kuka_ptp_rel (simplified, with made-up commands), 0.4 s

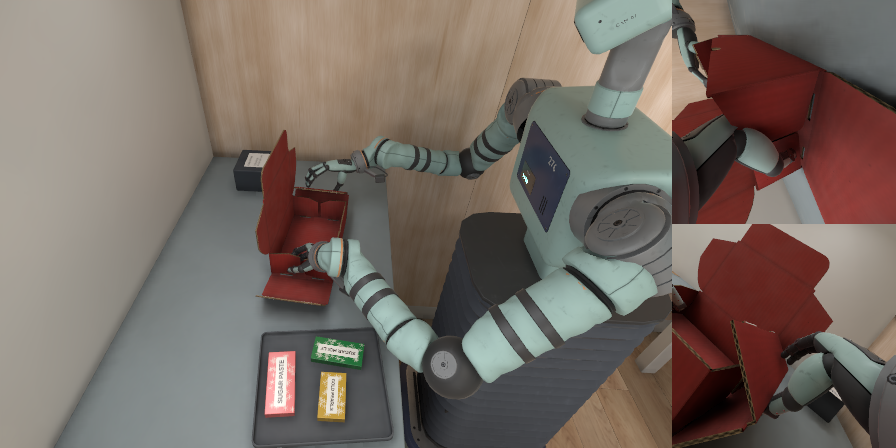R joints 8 31 -6 112 42 -42 23, 520 -246 73, 53 28 -80, 81 11 57, 65, tips 12 0 104, 18 77 105, 3 77 105. L joints 48 26 -53 86 43 -45 -32, 571 4 21, 76 6 -65, -1 100 8, 0, tips 14 -35 101, 17 -46 103, 3 -46 102. Torso joints 290. Base. Camera 440 638 720, 3 -75 -66, -100 -6 2

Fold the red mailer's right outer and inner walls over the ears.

R: PTP_REL {A1 1.17, A2 4.65, A3 -2.92, A4 -1.34, A5 4.64, A6 4.71, A7 -4.76}
R: GRIP(66.7)
R: SET_thumb({thumb_x -1.2, thumb_y -0.3, thumb_z -0.1})
L: PTP_REL {A1 -0.04, A2 0.07, A3 0.03, A4 0.12, A5 0.01, A6 -0.02, A7 0.01}
